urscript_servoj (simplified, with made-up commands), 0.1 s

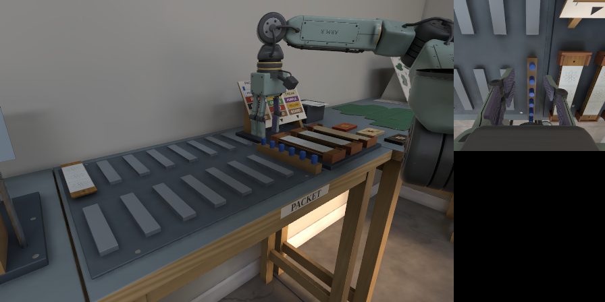R joints 70 111 -74 115 -64 95 -131, 629 -49 68, 0 -1 -100, 1 -100 1, 53. Torso joints 585. Base. Camera 151 440 260, 75 -55 -36, -59 -80 -1
servoj([1.2146, 1.9460, -1.2959, 2.0080, -1.1157, 1.6511, -2.2887])
rq_move(141)
set_torso([0.585])
set_base([0.000, 0.000, 0.0000])

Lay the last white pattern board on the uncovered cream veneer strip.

servoj([1.0581, 1.9325, -1.3047, 1.9707, -1.1332, 1.6596, -2.1712])
set_base([0.000, 0.000, 0.0001])
